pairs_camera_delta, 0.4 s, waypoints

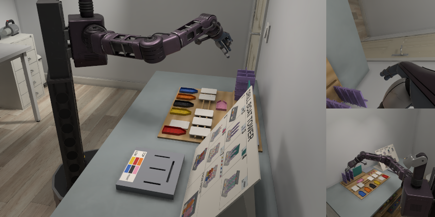R 290 -250 1271, 59 77 26, 21 -45 87, 81, tips 13 -11 103, 20 89 104, 5 90 105, -8 33 56, -18 33 50. Base. Camera 1419, 1 -88 -47

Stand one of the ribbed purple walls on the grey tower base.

position x=-14 y=+7 z=+6 rotation rx=+2.1 ry=-2.6 rz=+6.9 thumb thumb_x=+0 thumb_y=+0 thumb_z=+0 middle middle_x=+0 middle_y=+0 middle_z=+0 ring ring_x=+0 ring_y=+0 ring_z=+0 little little_x=-1 little_y=+0 little_z=+0 | base forward=+0 left=+0 turn_left=+0.0
